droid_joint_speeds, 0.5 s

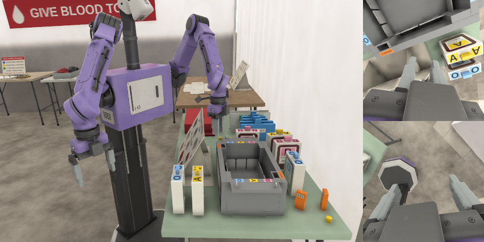R joints 157 -14 -37 124 48 -58 -39, 374 -406 323, 0 0 -100, 0 -100 0, 94. L joints 154 5 24 114 -7 -53 56, 442 122 301, 0 -1 -100, 14 -99 1, 29. Torso joints 780. Base. Camera 1016 -672 724, -66 66 -36, 72 69 -5

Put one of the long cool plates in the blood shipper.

[0.00, 0.00, 0.00, 0.00, 0.00, -0.01, 0.00, 0.00, 0.19, 0.36, -0.59, 0.23, -0.25, 0.12, -0.20, 0.69, -0.002, 0.000, 0.000, 0.000]
